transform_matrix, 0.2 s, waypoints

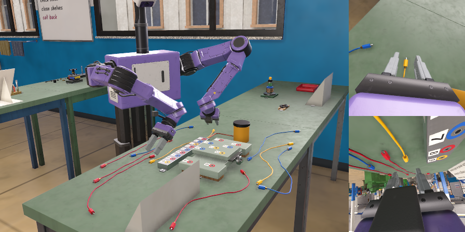R 329 -118 59, 15 -72 -68, 98 21 0, 48. L 177 332 60, -47 56 -68, 76 65 0, 42. Base. Camera 1517 -715 605, -82 49 -29, 52 85 -3
right matrix: -0.143 0.978 0.150 0.329 0.665 0.207 -0.718 -0.118 -0.733 -0.003 -0.680 0.059; gripper: 0.048
left matrix: -0.439 0.763 -0.474 0.177 0.522 0.647 0.556 0.332 0.731 -0.003 -0.682 0.060; gripper: 0.042
base: 0.000 0.000 0.000

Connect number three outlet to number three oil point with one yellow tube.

right matrix: -0.154 0.975 0.162 0.331 0.665 0.224 -0.712 -0.116 -0.730 -0.002 -0.683 0.047; gripper: 0.031
left matrix: -0.440 0.762 -0.475 0.180 0.522 0.647 0.556 0.331 0.731 -0.003 -0.682 0.047; gripper: 0.030
base: 0.000 0.000 -0.001
